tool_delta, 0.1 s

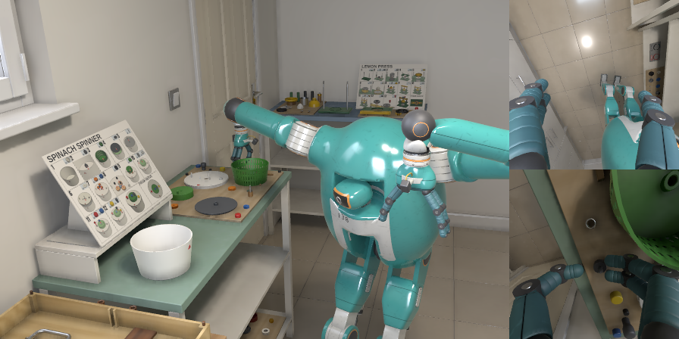R -87 738 2182, 1 100 1, -54 1 -84, 27, tips 0 -23 129, 12 21 131, -12 21 131. L 345 541 1114, 0 100 0, -81 0 59, 126, tips 0 75 145, 12 -74 147, -12 -74 147. Base. Camera 775, -2 33 94, 100 5 0

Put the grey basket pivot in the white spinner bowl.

R489508509500500500499t500500500i500500500m500500500 L500500500 B500500500
